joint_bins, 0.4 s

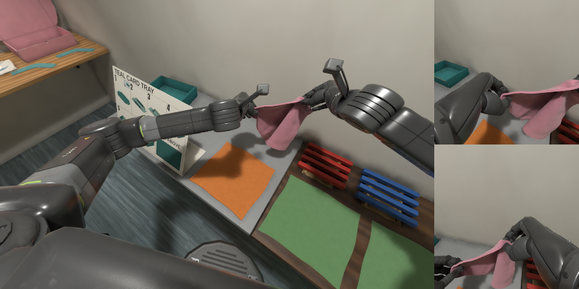R joints 67 47 -64 116 31 -69 105, 553 -131 1096, 38 52 -76, 88 -44 14, 0, tips 12 45 121, 17 59 126, 3 58 126, -13 52 122, -28 54 110. L joints 60 28 -71 108 15 -72 115, 545 0 1026, 36 -57 -74, -90 -43 -10, 0, tips 16 -47 121, 19 -59 126, 4 -54 124, -13 -51 122, -27 -53 109. Torso joints 359. Base. Head 14 52. Camera 68 18 1443, 59 15 -79, 24 -97 0

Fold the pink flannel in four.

125 133 130 129 131 138 125 0 128 128 128 128 128 128 128 128 128 128 128 128 128 128 128 143 131 126 122 150 133 97 0 128 128 128 128 128 128 128 128 128 128 128 128 128 128 128 128 128 128 128 128 128
